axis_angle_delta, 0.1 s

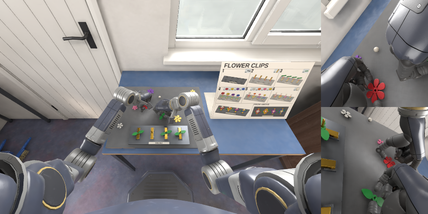R 460 -9 6, 0 -1 -100, 50 86 -1, 9, tips 17 29 106, 18 64 108, 6 43 74, -10 40 66, -21 39 60. L 528 85 8, 0 0 -100, -89 46 0, 26, tips 16 -18 107, 16 -75 108, 6 -44 74, -10 -40 66, -21 -39 59. Base. Head 0 56. Camera 104 0 628, 56 0 -83, 0 -100 0

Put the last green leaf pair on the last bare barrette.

right position: 0.1 0.0 -0.1; rotation: 0.04 -0.98 0.22 0.1; gripper: 0.5; thumb: 0.0 0.3 0.0; index: 0.0 -0.5 0.0; middle: 0.0 0.0 0.0; ring: 0.0 0.0 0.0; little: 0.0 0.0 0.0
left position: 0.0 0.0 -0.2; gripper: 2.1; thumb: 0.1 -0.3 0.0; index: 0.1 0.5 0.0; middle: 0.0 0.0 0.0; ring: 0.0 0.0 0.0; little: 0.0 0.0 0.0
head: 0.1 -0.1
